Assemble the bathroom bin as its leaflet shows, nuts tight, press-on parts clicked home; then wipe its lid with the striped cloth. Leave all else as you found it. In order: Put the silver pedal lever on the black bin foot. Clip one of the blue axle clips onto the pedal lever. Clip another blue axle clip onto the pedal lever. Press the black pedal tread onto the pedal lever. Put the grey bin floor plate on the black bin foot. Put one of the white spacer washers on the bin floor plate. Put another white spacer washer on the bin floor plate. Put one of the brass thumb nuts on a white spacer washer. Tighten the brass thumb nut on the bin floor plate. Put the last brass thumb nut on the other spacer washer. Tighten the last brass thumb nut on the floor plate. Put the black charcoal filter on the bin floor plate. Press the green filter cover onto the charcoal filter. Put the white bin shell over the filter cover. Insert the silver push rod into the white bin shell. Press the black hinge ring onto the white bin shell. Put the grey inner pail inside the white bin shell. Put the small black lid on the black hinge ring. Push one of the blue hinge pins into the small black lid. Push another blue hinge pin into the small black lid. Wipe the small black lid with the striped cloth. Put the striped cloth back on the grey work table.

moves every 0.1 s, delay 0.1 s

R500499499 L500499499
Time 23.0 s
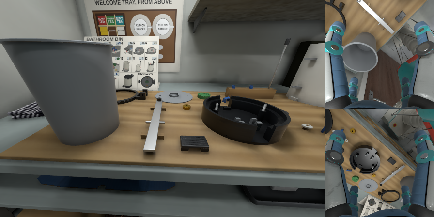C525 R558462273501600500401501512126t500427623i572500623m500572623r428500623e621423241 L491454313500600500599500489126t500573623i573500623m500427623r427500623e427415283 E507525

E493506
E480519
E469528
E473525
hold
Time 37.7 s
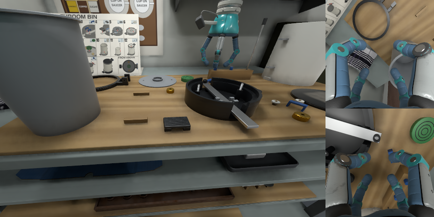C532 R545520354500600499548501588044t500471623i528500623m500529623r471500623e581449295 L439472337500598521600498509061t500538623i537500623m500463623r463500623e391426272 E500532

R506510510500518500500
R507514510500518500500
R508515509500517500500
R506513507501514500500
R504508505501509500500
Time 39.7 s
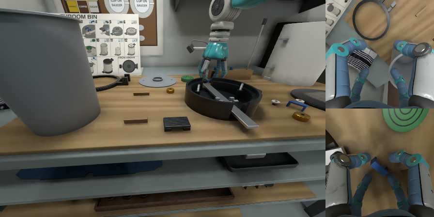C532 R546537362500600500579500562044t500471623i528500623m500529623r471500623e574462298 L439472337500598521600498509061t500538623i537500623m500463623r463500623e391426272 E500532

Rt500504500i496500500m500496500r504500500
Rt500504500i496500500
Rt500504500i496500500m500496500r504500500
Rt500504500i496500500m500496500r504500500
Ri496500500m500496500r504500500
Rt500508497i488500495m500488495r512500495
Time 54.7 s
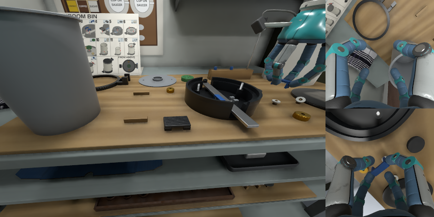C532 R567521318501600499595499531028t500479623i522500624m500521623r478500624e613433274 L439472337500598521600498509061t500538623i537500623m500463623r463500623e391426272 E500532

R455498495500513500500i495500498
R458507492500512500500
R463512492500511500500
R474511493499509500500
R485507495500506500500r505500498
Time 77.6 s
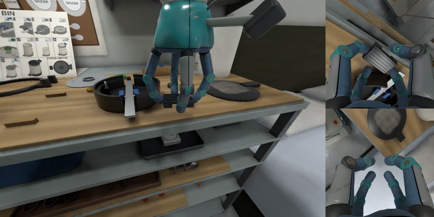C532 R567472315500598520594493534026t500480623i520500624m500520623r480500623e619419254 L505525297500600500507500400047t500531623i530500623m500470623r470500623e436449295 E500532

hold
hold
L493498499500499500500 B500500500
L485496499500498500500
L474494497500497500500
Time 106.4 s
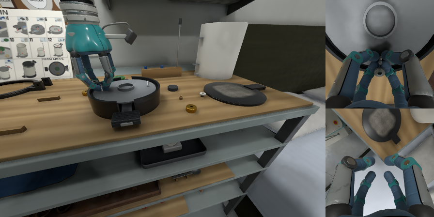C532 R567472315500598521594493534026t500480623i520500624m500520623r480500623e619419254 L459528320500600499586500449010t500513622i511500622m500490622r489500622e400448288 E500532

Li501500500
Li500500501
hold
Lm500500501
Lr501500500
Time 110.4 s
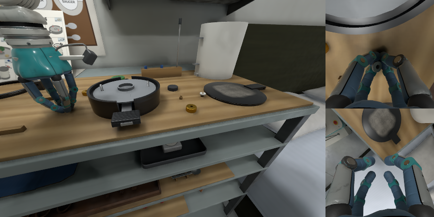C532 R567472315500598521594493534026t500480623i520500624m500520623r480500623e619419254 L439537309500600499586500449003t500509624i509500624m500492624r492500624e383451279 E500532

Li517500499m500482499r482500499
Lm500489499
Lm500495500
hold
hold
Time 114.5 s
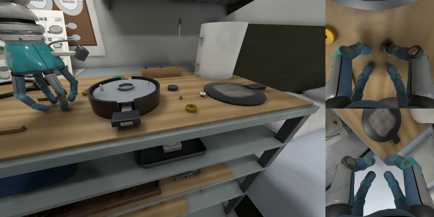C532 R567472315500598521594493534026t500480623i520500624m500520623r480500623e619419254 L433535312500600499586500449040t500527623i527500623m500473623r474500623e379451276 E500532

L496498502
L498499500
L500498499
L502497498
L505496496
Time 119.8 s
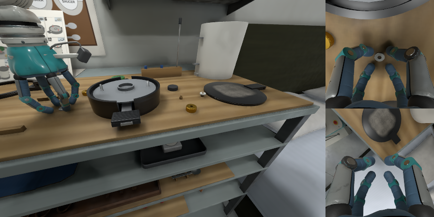C532 R567472315500598521594493534026t500480623i520500624m500520623r480500623e619419254 L436535311501600500586500449030t500523624i522500623m500479623r477500624e380449276 E500532

L500485500500491500500r501500500
L500487500500487500500
L499490499500484500500
L499492499500482500500
L499492499500482500500
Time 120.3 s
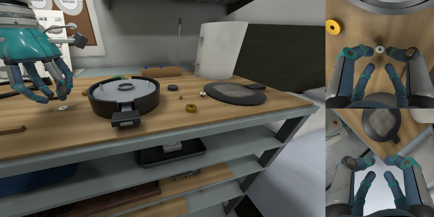C532 R567472315500598521594493534026t500480623i520500624m500520623r480500623e619419254 L436529311500600500595500470030t500522623i522500623m500479623r478500623e380446274 E500532

L499492499500482500500
L499492499500482500500
L499493499500482500500
L500493499500482500500e502493499
L500493499500483500500
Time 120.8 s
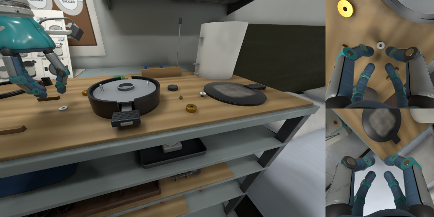C532 R567472315500598521594493534026t500480623i520500624m500520623r480500623e619419254 L435525311500600500600500504030t500522623i522500623m500479623r478500623e379444273 E500532

L500493499500485500500
L499494499500489500500
L499496499500493500500
L500498499
L500498499500499500500
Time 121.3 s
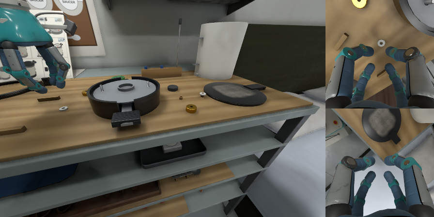C532 R567472315500598521594493534026t500480623i520500624m500520623r480500623e619419254 L435523310500600500597500525030t500522623i522500623m500479623r478500623e379443273 E500532

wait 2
Li500500501m500499501
Lt500507502i511500504m500492503r489500503
Lt500523505i536500504m500476505r469500504
Lt500537503i557500494m500460502r447500497
Lt500540497i559500484m500458497r443500486
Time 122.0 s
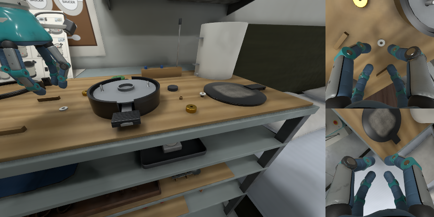C532 R567472315500598521594493534026t500480623i520500624m500520623r480500623e619419254 L435523310500600500597500526060t500537628i544500628m500464627r459500628e379443272 E500532

Lt500528495i540500483r461500486
Lm500485496
Li508500493r489500492
Lr491500493
Lt500496500i503500497m500503500
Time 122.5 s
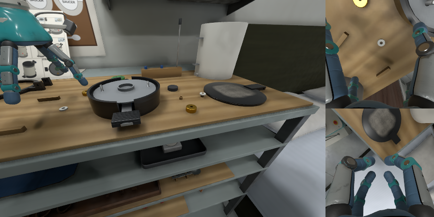C532 R567472315500598521594493534026t500480623i520500624m500520623r480500623e619419254 L435523310500600500597500526126t500572624i593500611m500428624r409500613e379443272 E500532

Lt500488500m500511500
hold
Lt500491499m500510499
Lt500494499m500509499
Lt500495500m500510500
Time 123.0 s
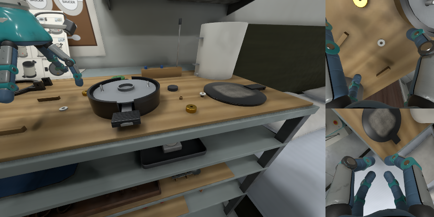C532 R567472315500598521594493534026t500480623i520500624m500520623r480500623e619419254 L435523310500600500597500526104t500559623i593500611m500441624r403500608e379443272 E500532

Lt500495500m500511500
Lt500494500m500512500
Lt500493500m500511497
Lt500492500m500512493
Lt500492500m500512489
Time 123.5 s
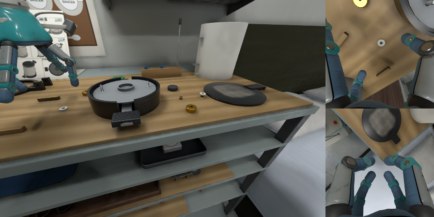C532 R567472315500598521594493534026t500480623i520500624m500520623r480500623e619419254 L435523310500600500597500526077t500549623i593500611m500458622r403500608e379443272 E500532

Lt500493498m500512491
Lt500492495m500511494
Lt500490492m500511498
Lt500488490m500506499
Lt500489493m500505500
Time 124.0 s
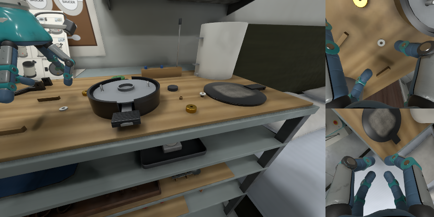C532 R567472315500598521594493534026t500480623i520500624m500520623r480500623e619419254 L435523310500600500597500526045t500535617i593500611m500476611r403500608e379443272 E500532

Lt500492496
Lt500495499
Lt500496500
Lt500496500
hold
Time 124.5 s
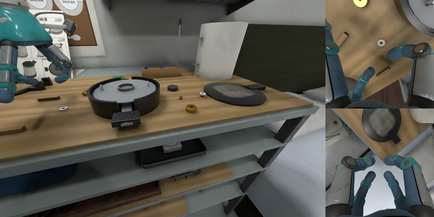C532 R567472315500598521594493534026t500480623i520500624m500520623r480500623e619419254 L435523310500600500597500526031t500524611i593500611m500479611r403500608e379443272 E500532

Lt500498500
hold
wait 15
L500500500
L500501499
L500503499
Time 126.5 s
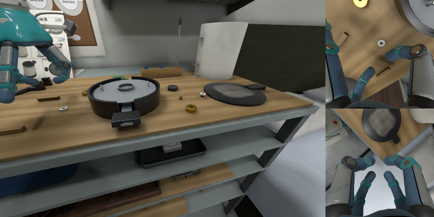C532 R567472315500598521594493534026t500480623i520500624m500520623r480500623e619419254 L435524311500600500597500526028t500521611i593500611m500479611r403500608e379443273 E500532

L500504499
L500505499
L501505499
L501505498
L500505498
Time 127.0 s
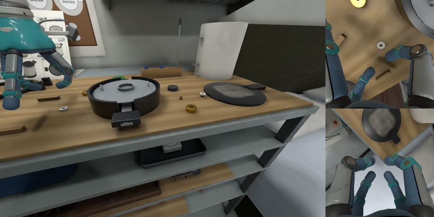C532 R567472315500598521594493534026t500480623i520500624m500520623r480500623e619419254 L435527310500600500597500526028t500521611i593500611m500479611r403500608e380444274 E500532

L500505498
L500505499501500500500
L500505499
L500505499
L500505499
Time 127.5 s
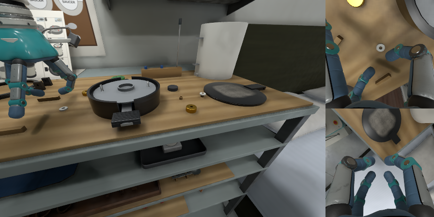C532 R567472315500598521594493534026t500480623i520500624m500520623r480500623e619419254 L435530310500600500597500526028t500521611i593500611m500479611r403500608e380446274 E500532

L500505499
L500505498
L501505498
L501504499
L500503500
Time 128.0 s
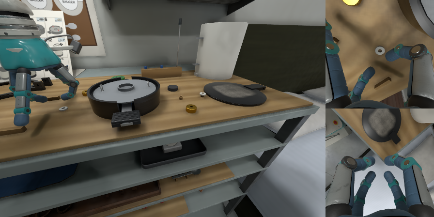C532 R567472315500598521594493534026t500480623i520500624m500520623r480500623e619419254 L435534310500600501597500526028t500521611i593500611m500479611r403500608e380448275 E500532

hold
L500500499
hold
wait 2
L500501499
L501503500
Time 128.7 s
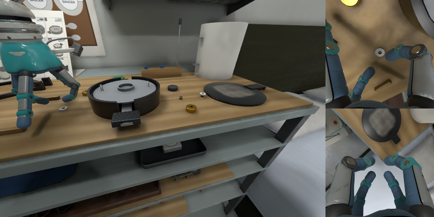C532 R567472315500598521594493534026t500480623i520500624m500520623r480500623e619419254 L435535310500600501597500526028t500521611i593500611m500479611r403500608e380448276 E500532

L502507501
L502509502499500500500
L501509502
L501507501
L500504500
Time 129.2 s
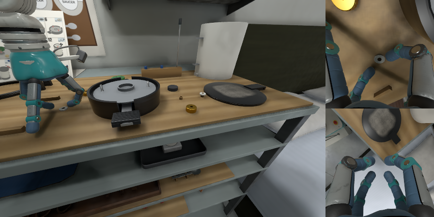C532 R567472315500598521594493534026t500480623i520500624m500520623r480500623e619419254 L436539311500600499597500525028t500521611i593500611m500479611r403500608e382451278 E500532

L500502499
L500500499
hold
Lt500496500m500504500
Lt500495500m500505500
Lm500505500
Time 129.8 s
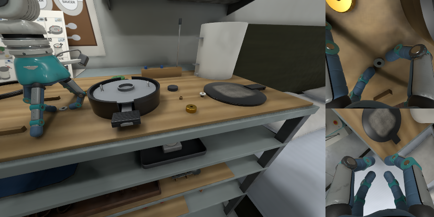C532 R567472315500598521594493534026t500480623i520500624m500520623r480500623e619419254 L436541311500600500597500525024t500519611i593500611m500481611r403500608e382452278 E500532

Lt500496500m500505500
Lt500496500m500505500
Lt500496500m500505500
Lt500495500m500505500
Lt500499499m500502498
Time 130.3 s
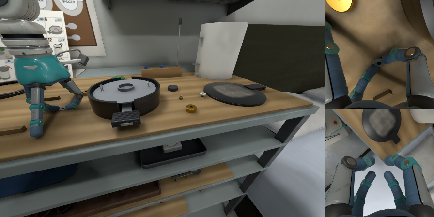C532 R567472315500598521594493534026t500480623i520500624m500520623r480500623e619419254 L436540311500600500597500525012t500513612i593500611m500487612r403500608e382452278 E500532

Lt500498497i501500499m500505496r502500502
Lt500498497i498500502m500506495r505500504
Lt500496498i496500503m500506497r506500505
Li496500503r505500504
Li496500503r505500504
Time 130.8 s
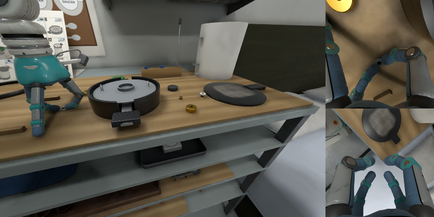C532 R567472315500598521594493534026t500480623i520500624m500520623r480500623e619419254 L436540311500600500597500525011t500512611i591500613m500487611r409500613e382452278 E500532

Li495500504r505500504
hold
hold
L499497499i497500502m500506496
L499494499
L500492500
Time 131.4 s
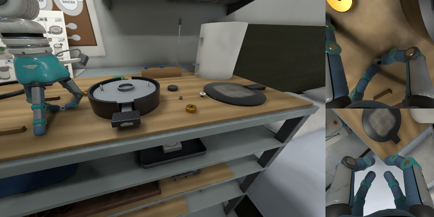C532 R567472315500598521594493534026t500480623i520500624m500520623r480500623e619419254 L436540311500600500597500526011t500512611i587500616m500487611r411500615e381451278 E500532

L501490500e502492499
L500489499
L500489499
L500489499
L500490499
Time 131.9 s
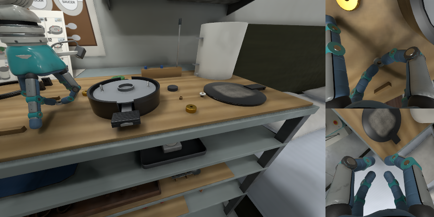C532 R567472315500598521594493534026t500480623i520500624m500520623r480500623e619419254 L436535311500600500597500526011t500512611i584500618m500488611r413500616e381448277 E500532

hold
hold
hold
L500496500
L500492499
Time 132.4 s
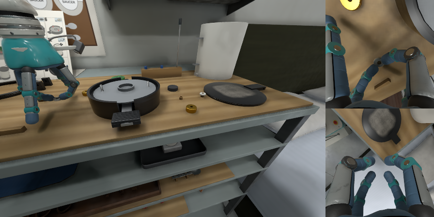C532 R567472315500598521594493534026t500480623i520500624m500520623r480500623e619419254 L436533311500600499597500525011t500512611i584500618m500488611r413500616e381447276 E500532

L500485499
L501481499
L504481501
L509484503
L516489505
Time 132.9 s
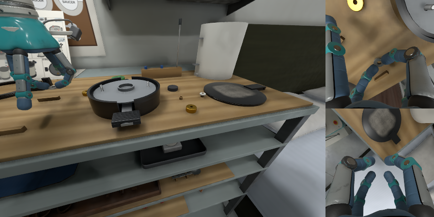C532 R567472315500598521594493534026t500480623i520500624m500520623r480500623e619419254 L438525311500600500597500526011t500512611i584500618m500488611r413500616e382444275 E500532

L523493507
L526496509
L527498510
L527498509
L526498508e524500514
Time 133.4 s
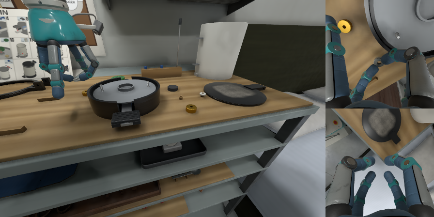C532 R567472315500598521594493534026t500480623i520500624m500520623r480500623e619419254 L451523317500600500597500526011t500512612i584500618m500488611r413500616e393444283 E500532

L522500507e521500511
L517502506
L509503503
L503502501
hold
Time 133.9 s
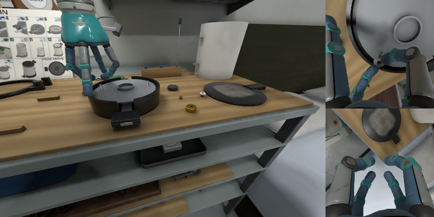C532 R567472315500598521594493534026t500480623i520500624m500520623r480500623e619419254 L459524320500600500597500526011t500512612i584500618m500488611r413500616e400445287 E500532

L500499499
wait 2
L500499499500500499500
L500500499
L500501498501500499500
L500502498502500498500
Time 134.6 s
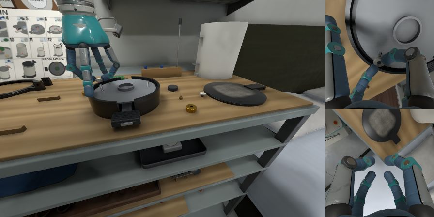C532 R567472315500598521594493534026t500480623i520500624m500520623r480500623e619419254 L459525320501600500597499526011t500512612i584500618m500488611r413500616e399445287 E500532

L500504499
L500505499
L500505499
L500505499
L500504499
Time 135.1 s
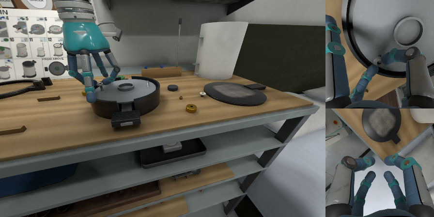C532 R567472315500598521594493534026t500480623i520500624m500520623r480500623e619419254 L459528319503600501597497526011t500512612i584500618m500488611r413500616e399447287 E500532

hold
L500500499
hold
hold
hold
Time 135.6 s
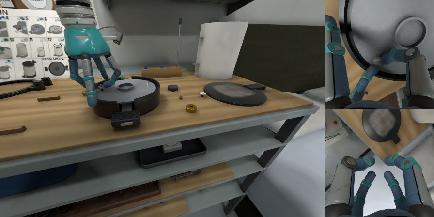C532 R567472315500598521594493534026t500480623i520500624m500520623r480500623e619419254 L459529319502600501597497526011t500512612i584500618m500488611r413500616e399447288 E500532

R497504501500498500500 Lt500498498i502500499m500503498
R493511503499496500500 Lt500499500i501500500m500501500
R486521506498492499500 Lt500502500m500498500
R480531509497489498500 Lt500503500m500497500
R477538510496487498500 Lt500505500i502500499m500495500r499500499
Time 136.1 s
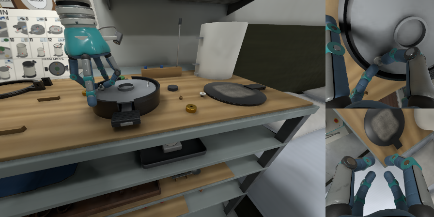C532 R561482318499598517589493544026t500480623i520500624m500520623r480500623e615420261 L459529319502600501597497525014t500514612i583500619m500486611r413500616e399447288 E500532

R476540511496486499500e480509529 Lt500506500i505500496m500493500r495500496
R475540511496486499500 Li509500493r493500494
R474540511496486499500 Li507500495
R474541512497485499500 Li509500493r495500496
R475541512497485499500 L500498500
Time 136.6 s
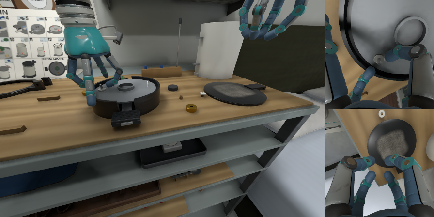C532 R548504324498600509574495567026t500480623i520500624m500520623r480500623e603428278 L459529319502600501597497525026t500520611i592500612m500480611r410500614e399447288 E500532

R475540511496486499500e473522528 L500494499
R475539511496486499500 L500489499r497500497
R477538510497487499500 L500481499i501500499r497500497
R479534509498488499500 L498474499t500504500m500497500
R485524506498491499500 L493467498502498500500r497500498
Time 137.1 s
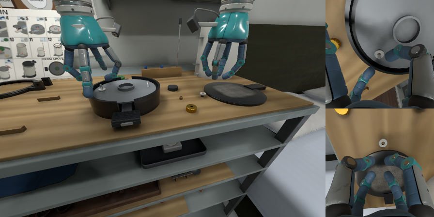C532 R535526330500600501555499584026t500480623i520500624m500520623r480500623e589442291 L459522319502600501597497526028t500521612i595500609m500479611r409500613e398444286 E500532

R490515503499494499500 L488462496503496500500
R496506501 L481458495504495500500r497500497e482478479
L476456495505493500500i502500498r496500496e478477474
R500498499 L474455494505492500500e477480472
L473456494505493500500e478484472
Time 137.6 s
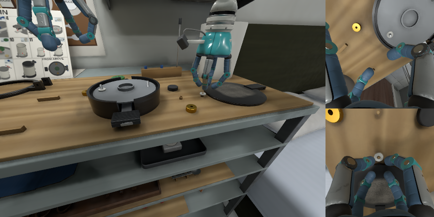C532 R532530331500600500550499587026t500480623i520500624m500520623r480500623e585446293 L448500318502599510593494536034t500524612i595500610m500477612r405500609e387432274 E500532

L473456494505493500500
L473455494505492500500
L475457494504492500500
L478461495504493500500
L483472496503496500500
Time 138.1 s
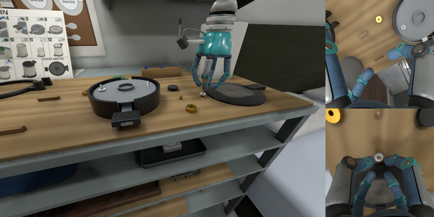C532 R532530331500600500550499587026t500480623i520500624m500520623r480500623e585446293 L434477315501598519587490548034t500524612i595500610m500477612r404500608e378427260 E500532

L489482497502497500500
L495491499
hold
hold
hold
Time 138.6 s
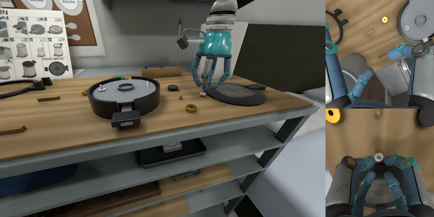C532 R532530331500600500550499587026t500480623i520500624m500520623r480500623e585446293 L431473315500598520586489550034t500524612i595500610m500477612r404500608e376427257 E500532

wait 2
R498502498
R496506497499500501500
R496510497
R497511498
R498509499
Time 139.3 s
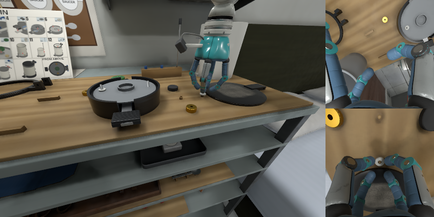C532 R531534330500600499550501586026t500480623i520500624m500520623r480500623e584448294 L431473315500598520586489550034t500524612i595500610m500477612r404500608e376427257 E500532

R499505499
R500502499
hold
hold
Rt500504500i495500500m500495500r504500500
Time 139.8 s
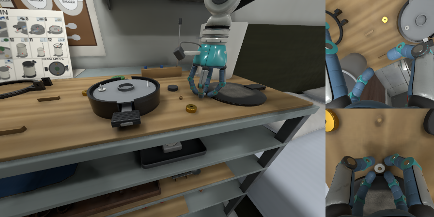C532 R531537330499600499550501586026t500480623i520500624m500520623r480500623e584450295 L431473315500598520586489550034t500524612i595500610m500477612r404500608e376427257 E500532

Rt500505500i494500500r505500500
Rt500505500i494500500m500494500r505500500
Rt500505500i493500499m500494500r505500500
Rt500505500i493500499m500494499r505500500
Rt500502499i496500498m500496498r504500498
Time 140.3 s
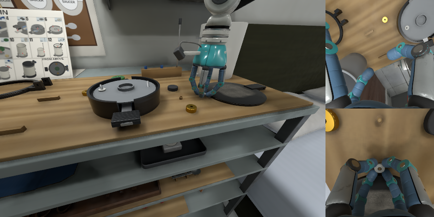C532 R531536330499600499550501587015t500486624i513500624m500514624r485500624e584450295 L431473315500598520586489550034t500524612i595500610m500477612r404500608e376427257 E500532

Rt500505497i491500495m500491495r509500495
Rt500505496m500490494
Rm500492496
hold
hold
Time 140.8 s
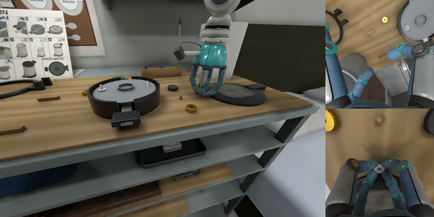C532 R531536330499600499550501587013t500486622i513500623m500513623r486500623e584450295 L431473315500598520586489550034t500524612i595500610m500477612r404500608e376427257 E500532

hold
Lt500505505i499500501m500494505r503500503
Lt500518511i491500506m500479512r510500508
Lt500535513i483500511m500466513r518500513
Lt500541506i481500511m500462507r520500512
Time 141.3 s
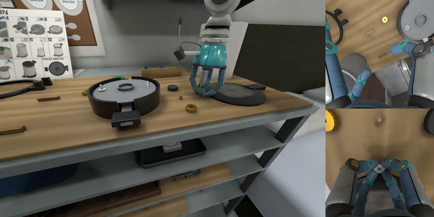C532 R531537330499600499550501587013t500486622i513500623m500513623r486500623e584450295 L431473315500598520586489550071t500543623i586500616m500458623r412500615e376427257 E500532

Lt500530500m500470500r515500508
hold
hold
hold
R498494499e497494499 Lt500496499i495500500m500503499r505500500
